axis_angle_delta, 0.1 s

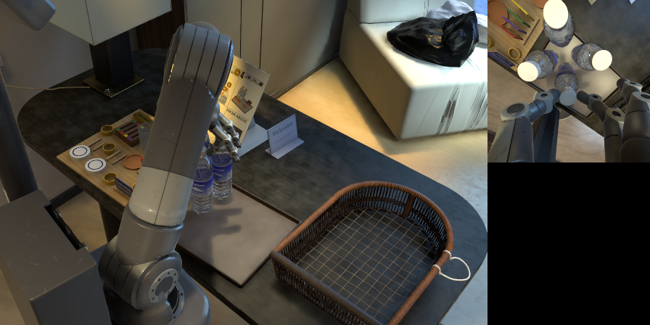R 439 339 999, 3 -3 -100, 74 -68 4, 31, tips 0 -29 176, 30 95 176, 0 25 178, -30 95 176. Base. Camera -201 -585 1934, 49 57 -66, 77 -64 2

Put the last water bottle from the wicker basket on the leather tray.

position: 0.0 0.0 0.1; gripper: 5.1; thumb: 0.0 -1.2 0.0; index: 0.0 1.5 -0.8; middle: 0.0 1.1 0.0; ring: 0.0 1.6 -0.9
